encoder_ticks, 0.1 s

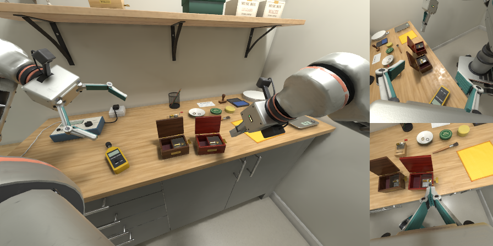R joints 99 20 -70 111 -140 102 15, 557 41 141, 42 41 -81, 69 -72 0, 0. L joints -8 66 67 128 -87 114 -86, 353 384 224, 37 -72 -58, -92 -18 -36, 144. Torso joints 215. Camera 166 41 418, 74 38 -56, 46 -89 0
3170,2271,1255,3315,455,3203,2214,0,1956,2803,2805,3500,1058,3345,1071,144,215

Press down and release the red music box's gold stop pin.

3207,2303,1285,3360,492,3243,2216,40,1956,2803,2806,3501,1058,3345,1071,144,215
